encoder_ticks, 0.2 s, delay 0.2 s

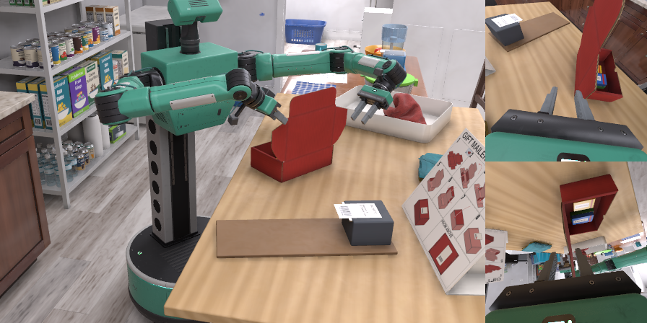R joints 103 38 -87 89 -48 63 -43, 629 -45 242, -1 76 -65, -100 -1 1, 37. L joints 99 56 -91 77 140 -78 -69, 664 295 177, 2 -77 -64, -100 -2 0, 35. Torso joints 526. Base. Camera 1825 -1113 838, -72 56 -42, 61 79 1
3221,2477,1063,3059,1503,2763,1562,37,3175,2684,1015,2928,3637,1163,1258,35,526,0,0,2048

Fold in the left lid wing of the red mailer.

3203,2448,1047,3093,1460,2696,1589,24,3164,2687,1017,2958,3628,1194,1265,35,526,0,0,2048
